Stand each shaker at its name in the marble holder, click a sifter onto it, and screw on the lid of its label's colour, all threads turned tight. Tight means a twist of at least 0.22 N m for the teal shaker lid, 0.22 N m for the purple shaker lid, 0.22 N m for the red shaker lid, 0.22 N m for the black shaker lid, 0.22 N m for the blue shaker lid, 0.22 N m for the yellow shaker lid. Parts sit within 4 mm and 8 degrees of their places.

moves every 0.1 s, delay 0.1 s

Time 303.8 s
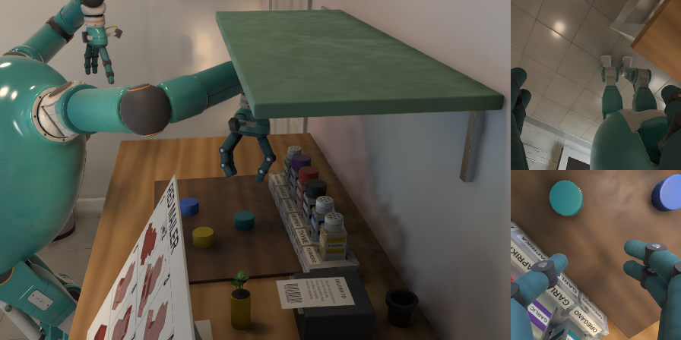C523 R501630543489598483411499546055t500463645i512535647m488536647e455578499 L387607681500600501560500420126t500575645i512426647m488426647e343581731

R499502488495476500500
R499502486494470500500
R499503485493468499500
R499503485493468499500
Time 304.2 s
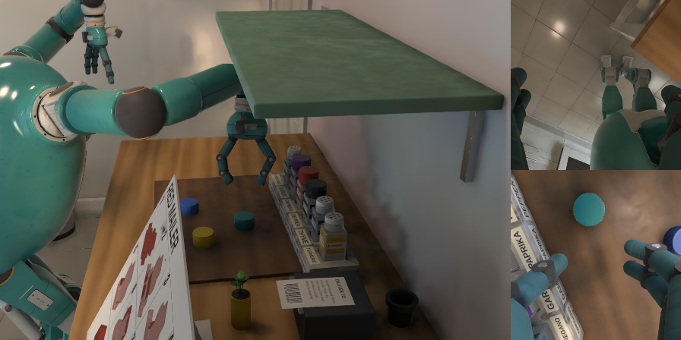C523 R501630537498596473400501509055t500463645i512535647m488536647e453579497 L387607681500600501560500420126t500575645i512426647m488426647e343581731

R499502485492468498500e487509488
R499502485491469498500
R498502486491470497500
R498503486491472496500
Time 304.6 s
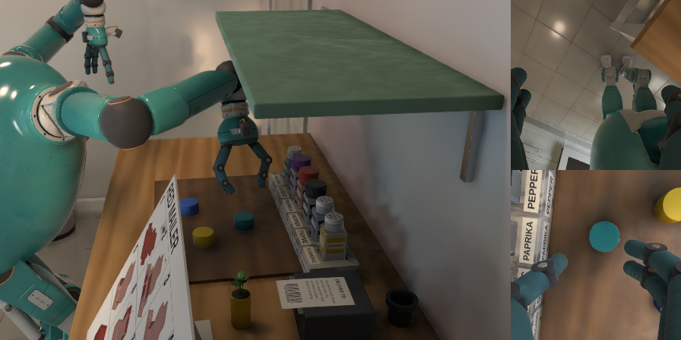C523 R501631530516592464407502462055t500463645i512535647m488536647e448582493 L387607681500600501560500420126t500575645i512426647m488426647e343581731

R498505487492475496500e476503486
R498508489493479496500
R499511493495486497500
R499513496497492498500
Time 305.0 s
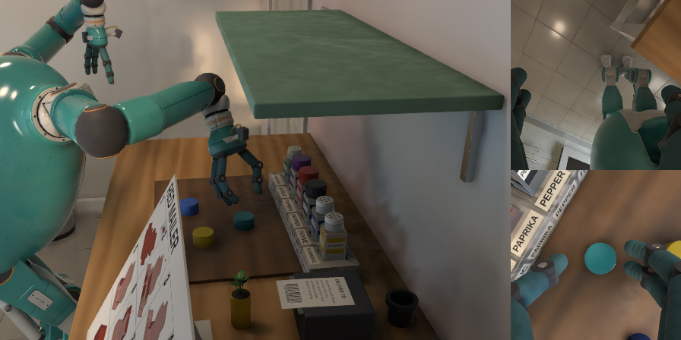C523 R500634525535586462426500433055t500463645i512535647m488536647e438584487 L387607681500600501560500420126t500575645i512426647m488426647e343581731

R500509499
hold
R500500500
hold
R500502500
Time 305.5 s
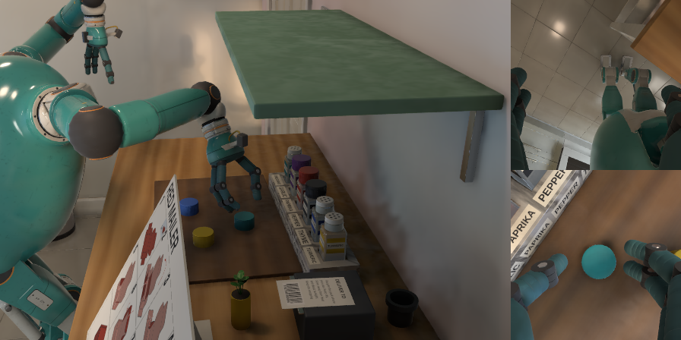C523 R500636524538585462429500429055t500463645i512535647m488536647e436585486 L387607681500600501560500420126t500575645i512426647m488426647e343581731

R500511499
R500520498501499500500
R500523499e499502499
R499521499500500500500e502502501
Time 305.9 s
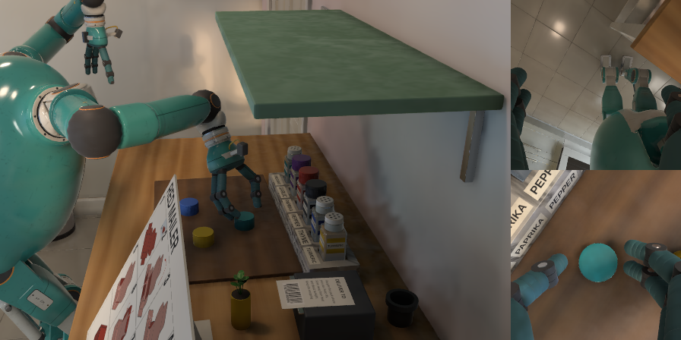C523 R500642524538585463430500429055t500463645i512535647m488536647e435584485 L387607681500600501560500420126t500575645i512426647m488426647e343581731

R500512500
hold
hold
hold
R500500500t500504500i500496500m500495500
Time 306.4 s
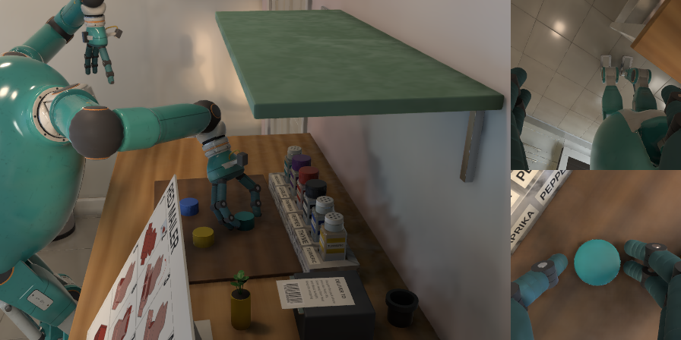C523 R500647524538585463430500429055t500463645i512535647m488536647e436585486 L387607681500600501560500420126t500575645i512426647m488426647e343581731

Rt500505500i500495500
Ri500495500m500495499
Rt500505500i500495500m500494499
Rt500505500i500495500m500495500
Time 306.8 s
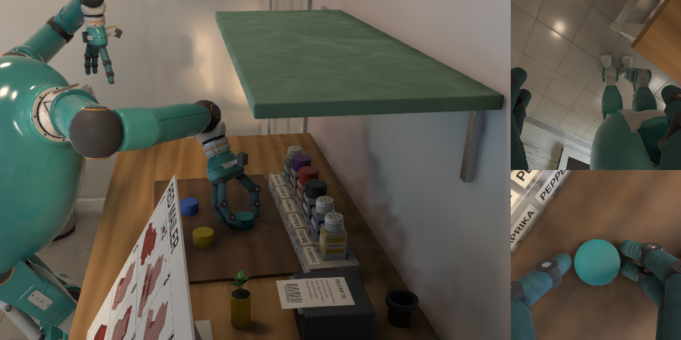C523 R500647524538585463430500429046t500468645i512531647m488531647e436585486 L387607681500600501560500420126t500575645i512426647m488426647e343582731

Ri500495500m500496500
Rt500505500i500495500m500496500
Rt500499500i500495500m500501500
Rt500499500i500498500m500501500
Rt500513497i500491498m500490498
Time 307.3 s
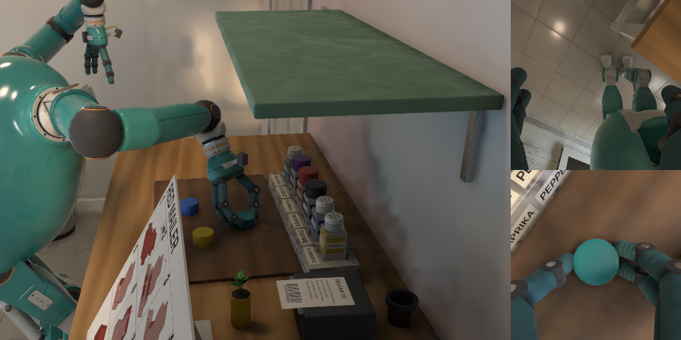C523 R500647524538585463430500429039t500470646i512525647m488528647e436585486 L387607681500600501560500420126t500575645i512426647m488426647e343582731

Rt500526491i500483494m500481494
Rt500523492i500484495m500483495
R500498500i500484494m500483495
R500490501t500523491i500482494m500482494
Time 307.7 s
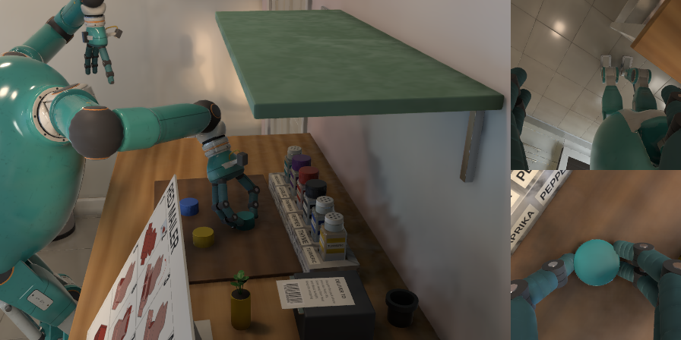C523 R500647524538585463430500429034t500474645i512524646m488526646e436585486 L387607681500600501560500420126t500575645i512426647m488426647e343582731

R501480502500499500500
R503476508500496500500i500483494
R505476515500493500500
R509476527500489500500e516500507
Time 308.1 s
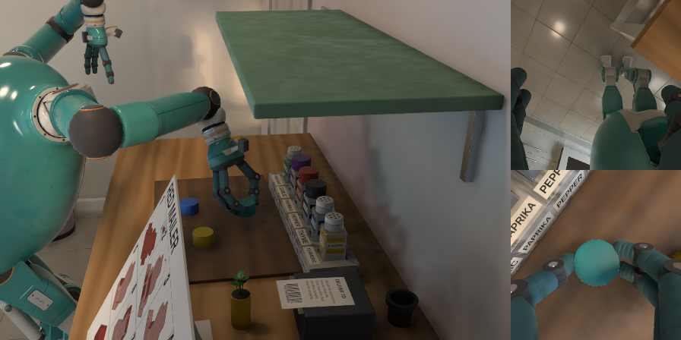C523 R501638526539585464433500426034t500474645i512524646m488526646e436584486 L387607681500600501560500420126t500575645i512426647m488426647e343581731

R513476536500484500500
R515477541500482500500
R516479542500482500500
R517480542500481499500
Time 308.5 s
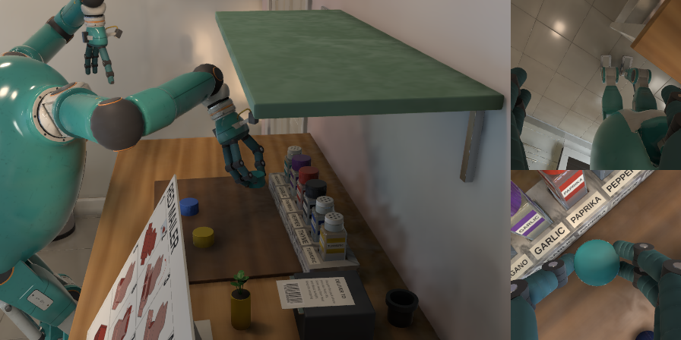C523 R507628542546585475452500412034t500474645i512524646m488526646e444582490 L387607681500600501560500420126t500575645i512426647m488426647e343581731

R517481542500481499500
R518481542500482500500
R518483539500483500500
R515487532500486499500
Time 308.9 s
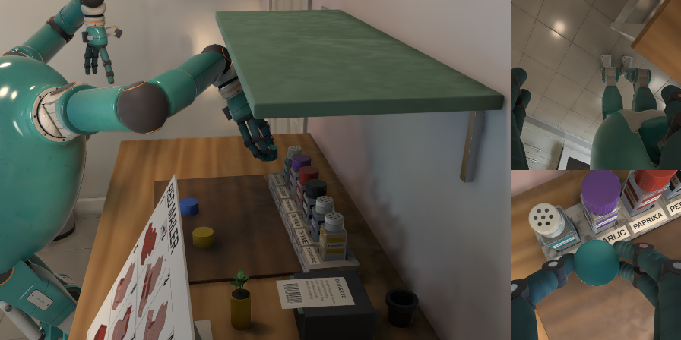C523 R515620561552585488477500403034t500474645i512524646m488526646e454577499 L387607681500600501560501420126t500575645i512426647m488426647e343581731

R510491523501490499500
R505495512501495500500
R502498503500498500500
hold
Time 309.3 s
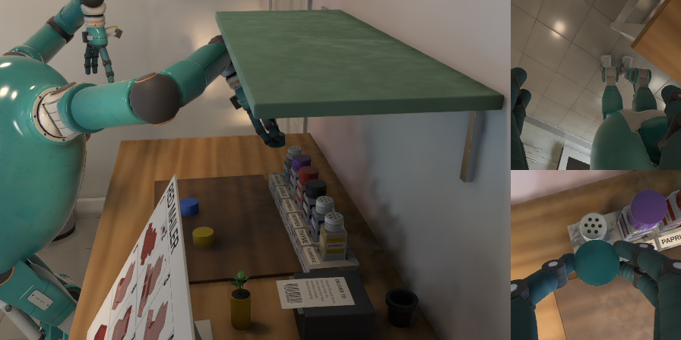C523 R519616570553585495490500401034t500474645i512524646m488526646e459575504 L387607681500600501560500420126t500575645i512426647m488426647e343581731

hold
hold
hold
R512500499
R524500498
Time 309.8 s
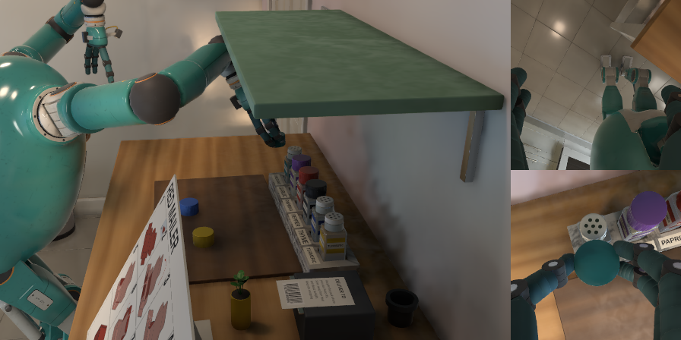C523 R519616569553584495490500400034t500474645i512524646m488526646e459575504 L387607681500600501560500420126t500575645i512426647m488426647e343581731

R527500498
R523501498
R514502499501500502500
R506505500501500505500
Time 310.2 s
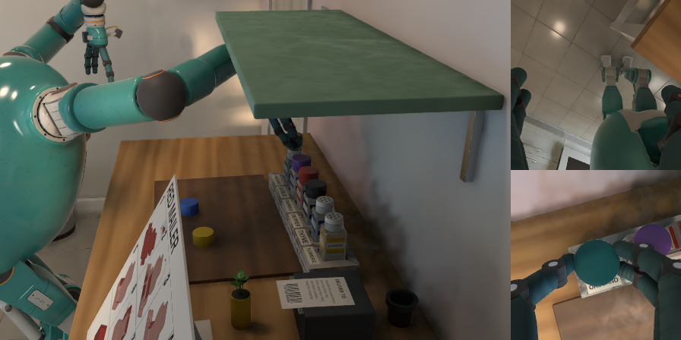C523 R529616569553585494490500400034t500474645i512524646m488526646e462574507 L387607681500600501560500420126t500575645i512426647m488426647e343581731

R501507500
R500507500
hold
Rt500524491i500481493m500480494
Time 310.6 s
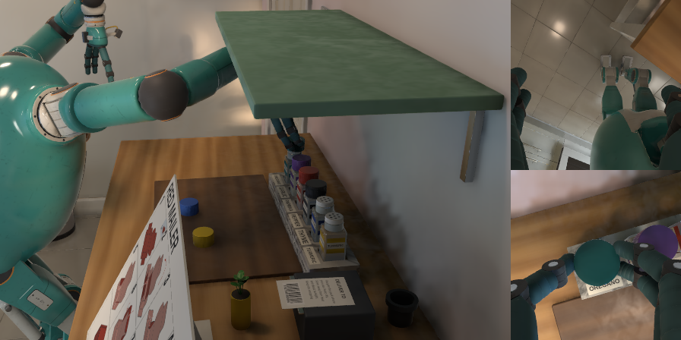C523 R530619568549587495490500400034t500474645i512524646m488526646e463574508 L387607681500600501560500420126t500575645i512426647m488426647e343581731

R500502500t500527489i500478492m500477493
Rt500530487i500476490m500475491
Rt500531486i500474490m500474491
R500505500
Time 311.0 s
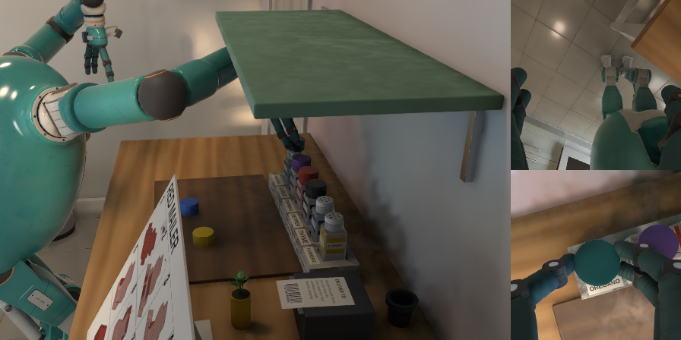C523 R530619568549587495490500400034t500474645i512524646m488526646e463574508 L387607681500600501560500420126t500575645i512426647m488426647e343581731

R500509500
R500510500
R500508499
R500505500
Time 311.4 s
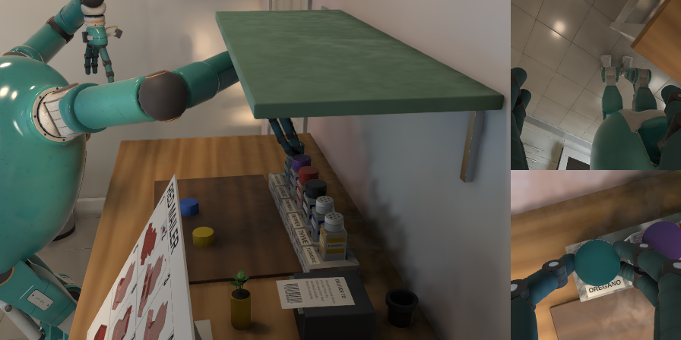C523 R530623568549587495490500400033t500474645i512524646m488526646e463575508 L387607681500600501560500420126t500575645i512426647m488426647e343582731

hold
hold
hold
R499500500t500516494i500487496m500486496
Rt500500501i500499500m500499500
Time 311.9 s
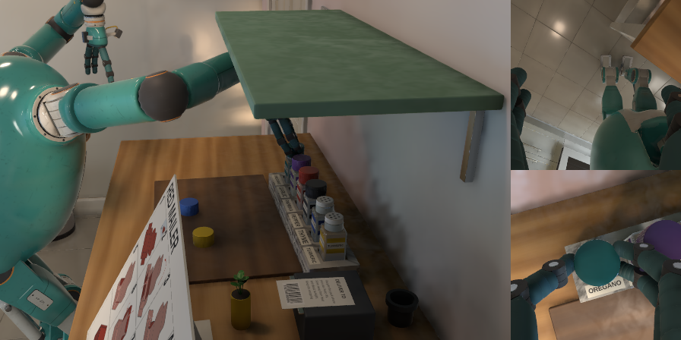C523 R530623568549587495490500400034t500474645i512524646m488526646e463575508 L387607681500600501560500420126t500575645i512426647m488426647e343581731

R499499501t500499500i500501500m500501500
R500499501501500501500t500498500i500503500m500503500
R501501500501495507500t500498499i500504500m500504500
R502503499501490514500t500496500i500507500m500505500
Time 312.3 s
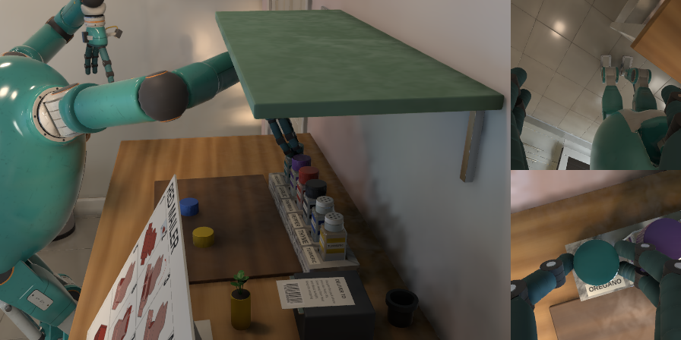C523 R530623569549587495490500401039t500471645i512526647m488528646e463575508 L387607681500600501560500420126t500575645i512426647m488426647e343582731

R502503499500488517500t500496500
R502502500500488517500m500502500
R502501501499489517500i500501500e511495517
R503501500498491517500
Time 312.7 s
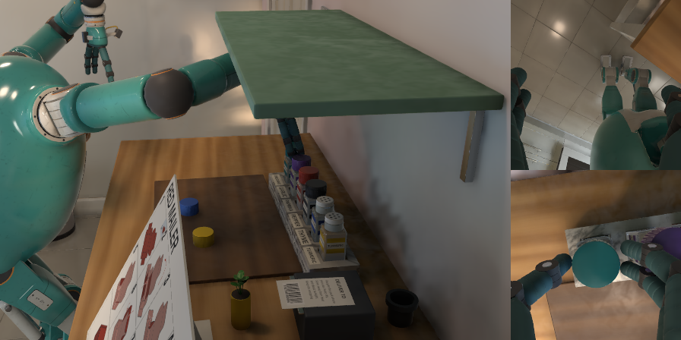C523 R530624568531595501504500400047t500468645i512532647m488532646e465574512 L387607681500600501560500420126t500575645i512426647m488426647e343581731

R503501500498495516500
R502502500498496515500
R501500501498483509500e508496517
R500500500499467503500
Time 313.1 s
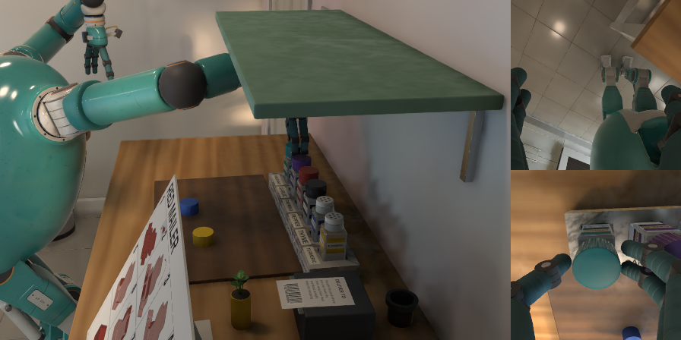C523 R531625568503600501516500401048t500467645i512532647m488532646e471572521 L387607681500600501560500420126t500575645i512426647m488426647e343581731

R500500499500455500500
R500500499500449500500
R500500499501446500500
R500500500501445500500
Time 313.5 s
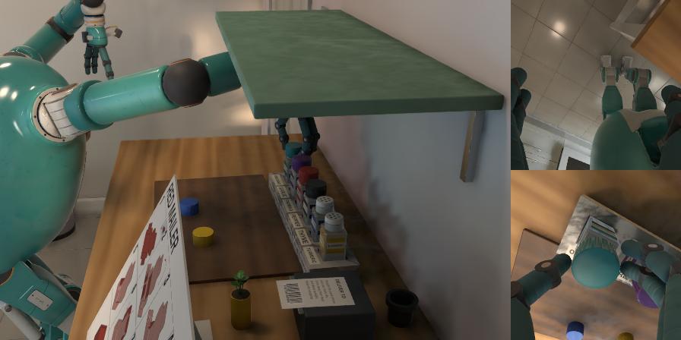C523 R531625568500600500570500429048t500467645i512532647m488532646e472572523 L387607681500600501560500420126t500575645i512426647m488426647e343582731

R500500499501445499500e499500498
R500500500501447499500
R500500500500456500500
R500501500500467500500
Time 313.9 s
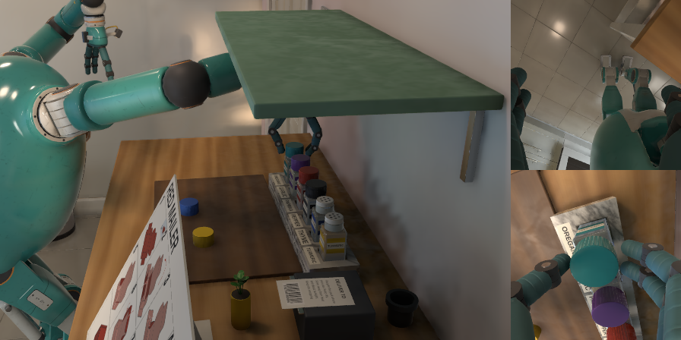C523 R531625568500600500600500492048t500467645i512532647m488532646e472573522 L387607681500600501560500420126t500575645i512426647m488426647e343581731

R500500500500482500500
hold
hold
hold
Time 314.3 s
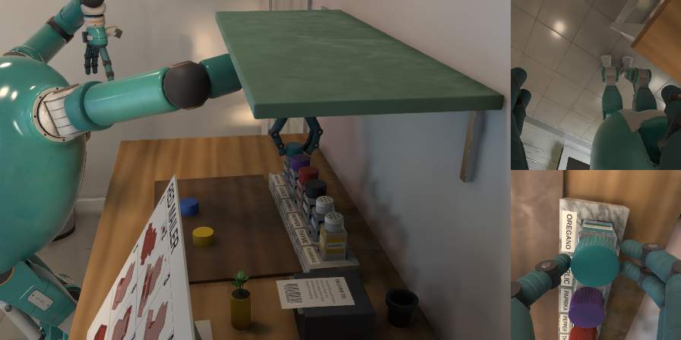C523 R530625568500600500595500532048t500467645i512532647m488532646e472573523 L387607681500600501560500420126t500575645i512426647m488426647e343582731

Rt500504500i500495500m500496500
R499500501
Rt500504500i500495500m500496500
R499500500t500504500i500495500m500496500
Rt500504500i500495500m500496500
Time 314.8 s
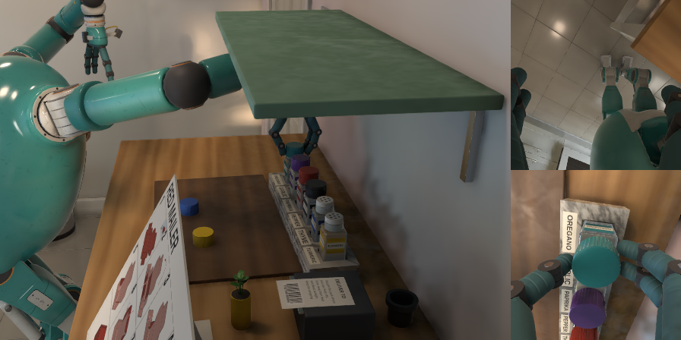C523 R530625568500600500595500532042t500470645i512528647m488529646e472573523 L387607681500600501560500420126t500575645i512426647m488426647e343582731

R500500500500503500500t500499500i500499500m500496500
R500500500500516500500t500505499i500495499m500496499
R500501500500532500500t500519494i500486496m500487497e499497500
R500501500500545500500t500531488i500477492m500478493
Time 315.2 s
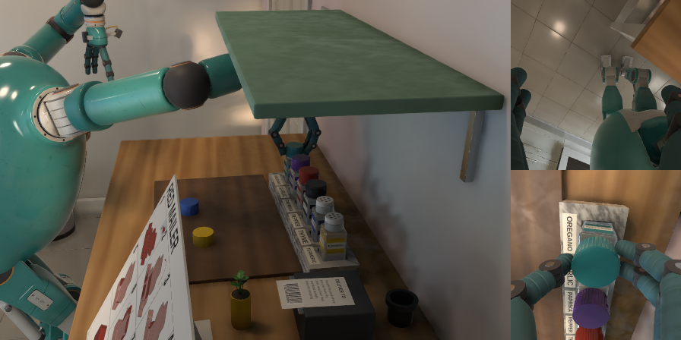C523 R530625568500600500598500522038t500471645i512526647m488526646e472573522 L387607681500600501560500420126t500575645i512426647m488426647e343582731

R500500501500552500500t500532485i500475490m500475491
R500500501499554500500t500532485i500473490m500474490
R500500501499554500500
R500500501500554500500m500473490e500497501
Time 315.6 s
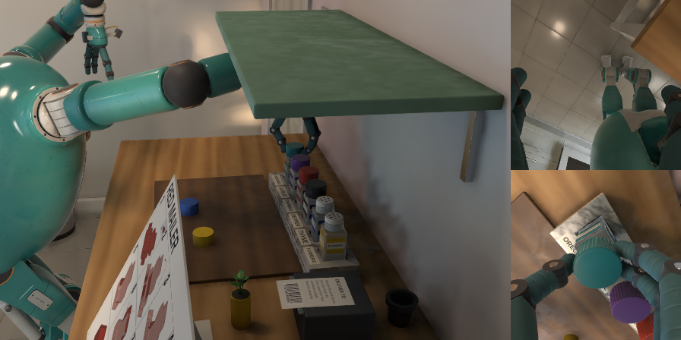C523 R530625568500600500587500451033t500475644i512525646m488526646e472573522 L387607681500600501560500420126t500575645i512426647m488426647e343582731

R500500501500555500500
R500500501500555501500
R500500500500555501500
R501500500500555500500
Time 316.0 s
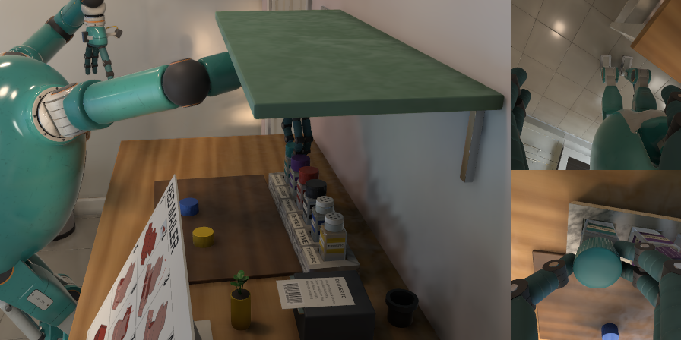C523 R530625569500600500524500403033t500475644i512525646m488526646e472572523 L387607681500600501560500420126t500575645i512426647m488426647e343581731

R501500500499554500500e499496502
R500500501499555501500
R500500501500555500500
R501500499500555500500
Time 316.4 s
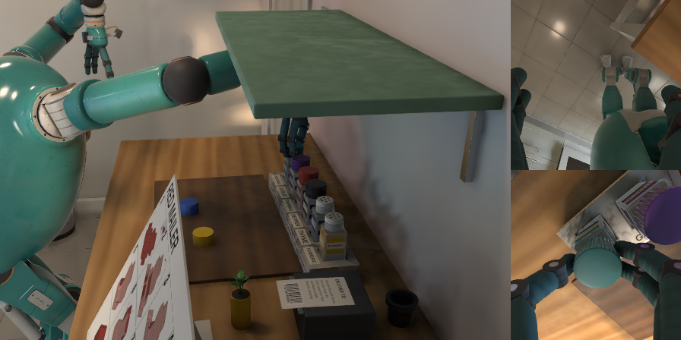C523 R531625569500600499445499416033t500475644i512525646m488526646e472571524 L387607681500600501560501420126t500575645i512426647m488426647e343582731

R501500499500554500500
R500500500499554500500
R500500500499555500500e499496501
R500500500500555500500
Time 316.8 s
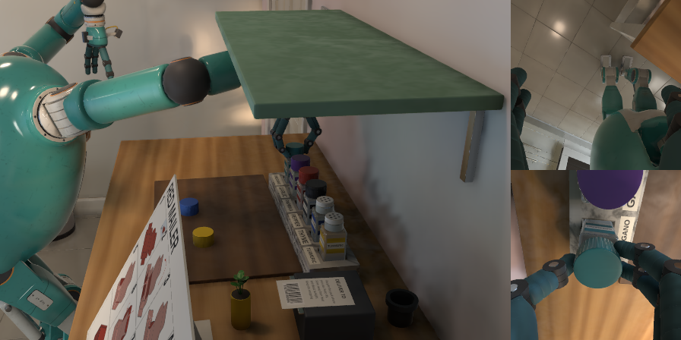C523 R531625568500600499402500483033t500475644i512525646m488526646e472571523 L387607681500600501560500420126t500575645i512426647m488426647e343582731

R500500499500555500500
R499500499500554501500
R499500500500554501500
R500500500500555500500
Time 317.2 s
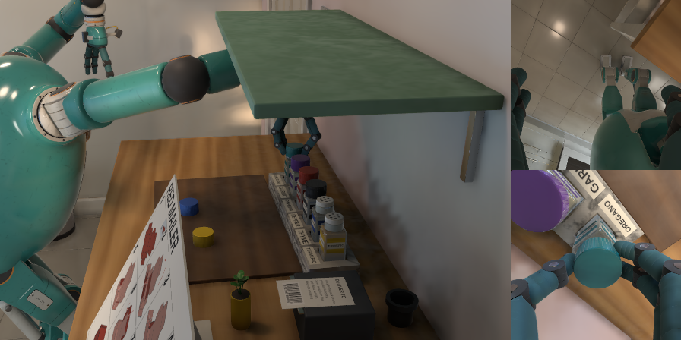C523 R531626568500600500420500560033t500475644i512525646m488526646e472571523 L387607681500600501560500420126t500575645i512426647m488426647e343582731

R499500500499555500500e498496500
R499500500500554501500
R499500501500554500500
R500500500500551500500
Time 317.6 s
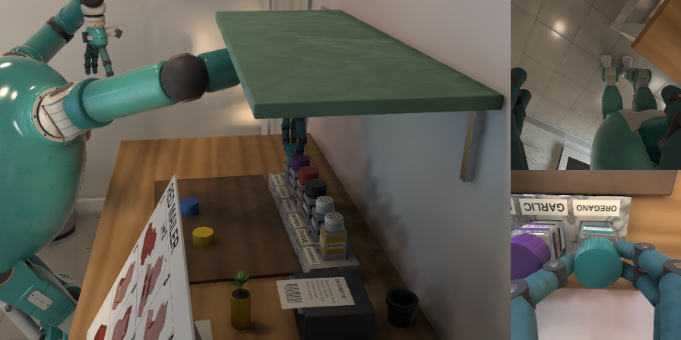C523 R530626568500600500489500599033t500475644i512525646m488526646e471570523 L387607681500600501560500420126t500575645i512426647m488426647e343582731

R500500500500543500500
R500500500500526500500
hold
R500500500500502500500
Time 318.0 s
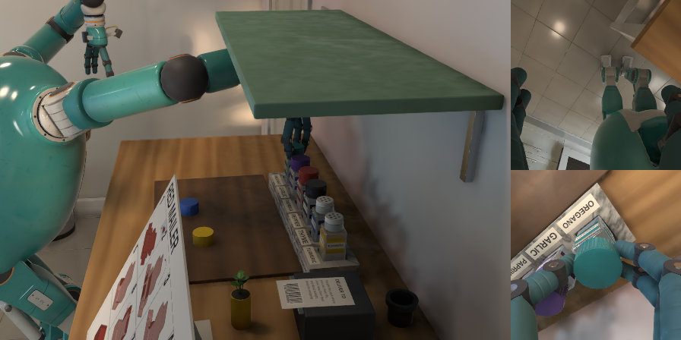C523 R530626568500600500548500588033t500475644i512525646m488526646e471570523 L387607681500600501560500420126t500575645i512426647m488426647e343582731

hold
hold
R500499500t500524491i500479493m500479493
R500498500t500508497i500493498m500493498
Rt500499500i500501500m500501500
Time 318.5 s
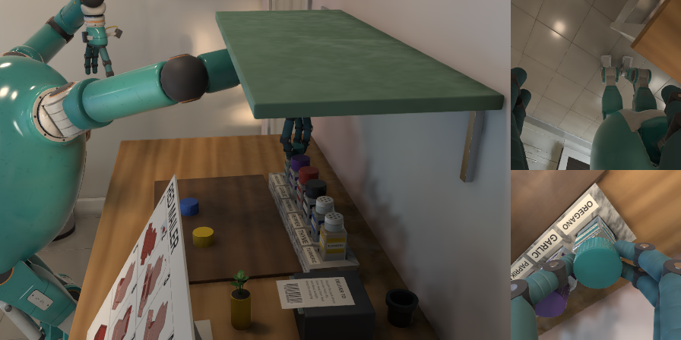C523 R530626568500600500549500587033t500475644i512525646m488526646e471570523 L387607681500600501560500420126t500575645i512426647m488426647e343582731

R500498500500497500500t500498500i500502500m500502500
R500498500500483500500t500498500i500503500m500503500
R500498500500467500500t500497500i500504500m500504500
R501499500500455500500e500498502
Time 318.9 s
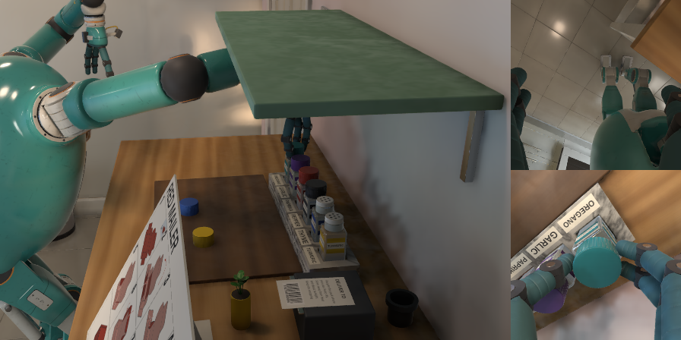C523 R530625568500600500540500592039t500472645i512527647m488528646e471570523 L387607681500600501560500420126t500575645i512426647m488426647e343582731

R501500500501449500500m500502500
R501500500501446500500t500499500i500502500
R501500500500446500500t500499500
R500500500500446500500
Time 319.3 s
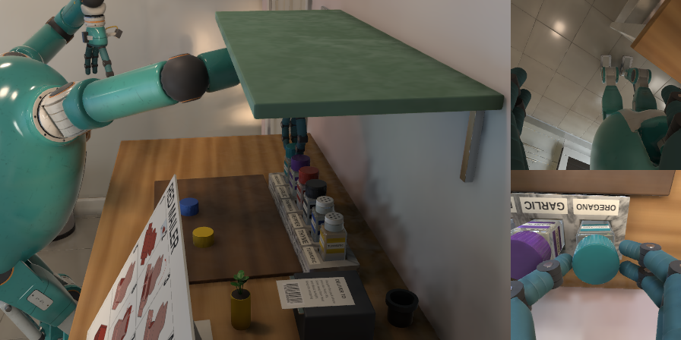C523 R531625568500600500468500595044t500469645i512530647m488531646e471570523 L387607681500600501560500420126t500575645i512426647m488426647e343582731

R500500501501445500500t500498501e500500500
R500500500501445500500
R500500501501446499500m500501500
R500501501500446499500
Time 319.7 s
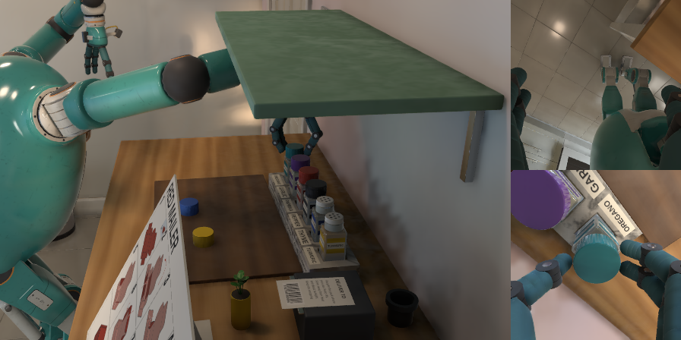C523 R531624568500600500409500541047t500467645i512531647m488531646e472570524 L387606681500600501560500420126t500575645i512426647m488426647e343581731

R500500501500445500500e500499501
R500500500500445500500
R500499501501445500500
R500501500501446500500
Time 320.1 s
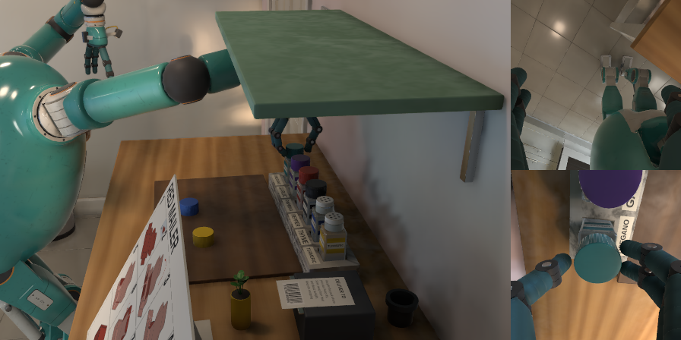C523 R531624569500600499408500461047t500467646i512531647m488532646e472571524 L387607681500600501560500420126t500575645i512426647m488426647e343581731

R500500500501446500500
R499500500500446500500e499500499
R499500500500446499500
R499500500501445500500
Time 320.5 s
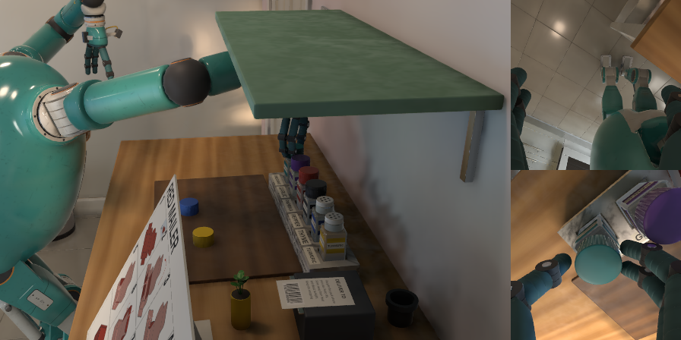C523 R531625569500600500465500406047t500467646i512531647m488532646e472572523 L387607681500600501560500420126t500575645i512426647m488426647e343581731

R499500500501445500500
R500500500501445500500e499498500
R500500500501445500500
R500501500501445500500
